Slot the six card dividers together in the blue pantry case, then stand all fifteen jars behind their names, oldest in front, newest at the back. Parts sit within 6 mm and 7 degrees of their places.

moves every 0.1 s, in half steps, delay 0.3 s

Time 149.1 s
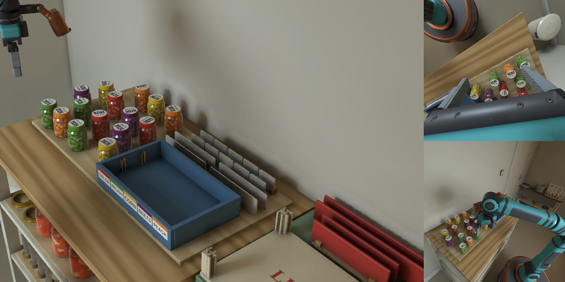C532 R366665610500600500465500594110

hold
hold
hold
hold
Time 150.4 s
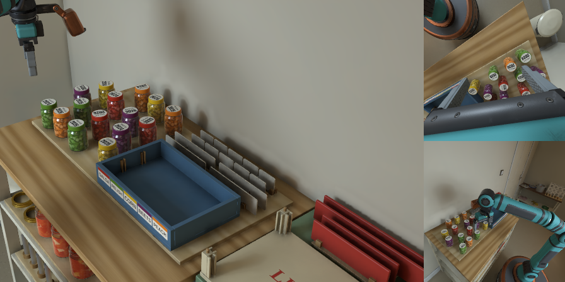C532 R377665611500600500465500594110

R528534487
R512518492
hold
hold
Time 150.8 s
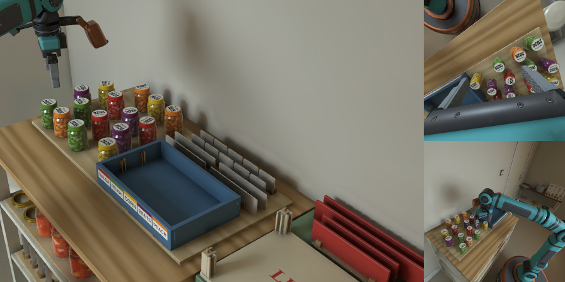C532 R391673607499600500465500594110

hold
hold
hold
R497496497
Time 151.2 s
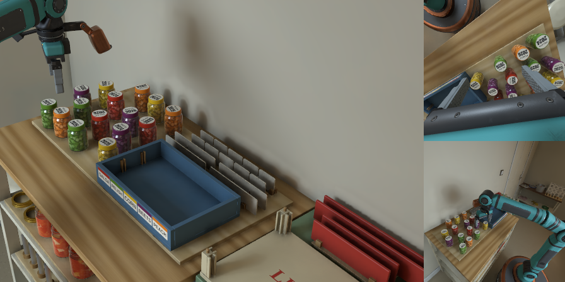C532 R392675606500600500465500594110

R498494495
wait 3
E500502
E504518
E510547
E517582
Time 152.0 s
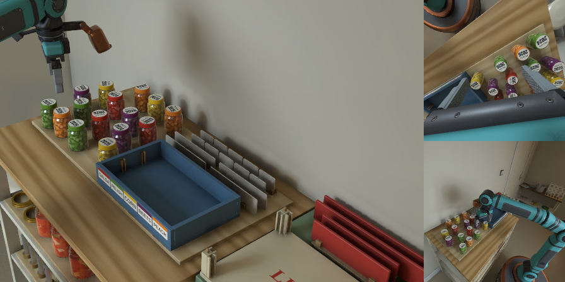C532 R392675606500600500465500594110

E523610
E526624
E525621
E521600
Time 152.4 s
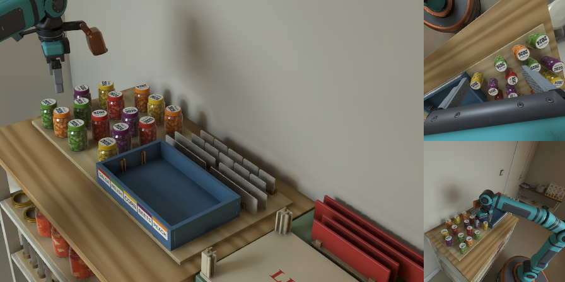C532 R392675606500600500465500594110

E513565
hold
hold
hold
